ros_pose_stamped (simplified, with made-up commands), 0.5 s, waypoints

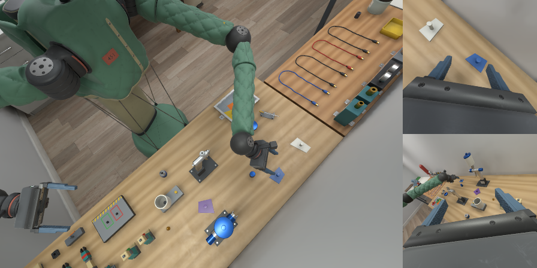R 390 -596 350, 87 36 -33, 28 -92 -27, 110. L 928 -132 80, 69 11 -71, 16 -99 0, 80. Base. Camera 829 -409 911, -27 31 -91, 90 43 -12
right_pose: {position: {x: 0.3897, y: -0.5959, z: 0.3496}, orientation: {x: -0.815, y: -0.043, z: -0.544, w: 0.194}}
right_gripper: {position: 0.1100}
left_pose: {position: {x: 0.9279, y: -0.1322, z: 0.0795}, orientation: {x: -0.922, y: -0.073, z: -0.378, w: 0.032}}
left_gripper: {position: 0.0804}
base: {forward: 0.0000, left: 0.0000, turn_left: 0.000}

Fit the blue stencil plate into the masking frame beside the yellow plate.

right_pose: {position: {x: 0.3893, y: -0.5955, z: 0.3499}, orientation: {x: -0.815, y: -0.043, z: -0.544, w: 0.193}}
left_pose: {position: {x: 0.9537, y: -0.1629, z: 0.0616}, orientation: {x: -0.917, y: -0.128, z: -0.373, w: 0.054}}
